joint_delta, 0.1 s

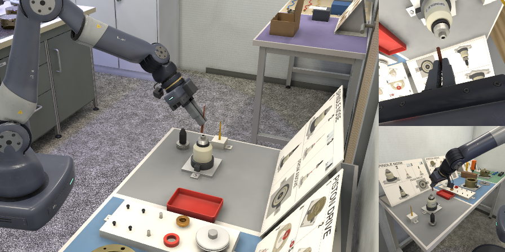R joints -31 26 92 -47 40 76, 561 178 1021, 64 -16 -75, 24 97 0, 5. Torso joints 477. Camera 672 -915 1593, -12 87 -48, 99 14 1

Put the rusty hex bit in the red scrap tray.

R565499475665523310495
